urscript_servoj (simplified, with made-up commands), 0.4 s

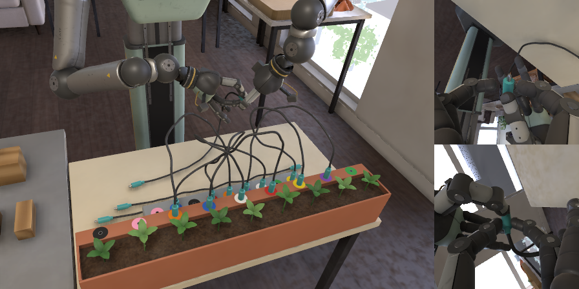R joints 12 19 -34 123 -55 -29 -122, 410 129 179, 25 88 -40, -35 -30 -89, 7, tips 0 -13 145, 23 84 143, 0 12 146, -23 82 144. L joints 103 42 -115 108 -63 33 -73, 417 143 166, -39 -33 -86, 65 -76 0, 24, tips 0 22 129, 23 -102 130, 0 -20 131, -23 -102 130. Torso joints 747. Base. Camera 1162 -278 711, -70 32 -64, 36 93 7
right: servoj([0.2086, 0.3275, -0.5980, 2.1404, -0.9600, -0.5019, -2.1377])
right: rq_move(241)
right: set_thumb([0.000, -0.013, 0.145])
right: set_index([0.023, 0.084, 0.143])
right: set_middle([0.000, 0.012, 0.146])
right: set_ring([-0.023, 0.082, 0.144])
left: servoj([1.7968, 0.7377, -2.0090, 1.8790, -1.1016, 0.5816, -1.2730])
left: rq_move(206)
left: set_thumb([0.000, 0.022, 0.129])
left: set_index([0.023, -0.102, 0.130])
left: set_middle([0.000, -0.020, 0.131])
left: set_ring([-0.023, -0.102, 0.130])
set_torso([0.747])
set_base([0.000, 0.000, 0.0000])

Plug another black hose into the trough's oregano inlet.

right: rq_move(255)
right: set_thumb([0.000, 0.016, 0.128])
right: set_index([0.023, 0.085, 0.143])
right: set_middle([0.000, -0.030, 0.117])
right: set_ring([-0.023, 0.083, 0.143])
left: servoj([1.8144, 0.7420, -2.0175, 1.8487, -1.1231, 0.6087, -1.3104])
left: set_index([0.023, -0.101, 0.130])
left: set_middle([0.000, -0.021, 0.130])
set_base([0.000, 0.000, -0.0003])
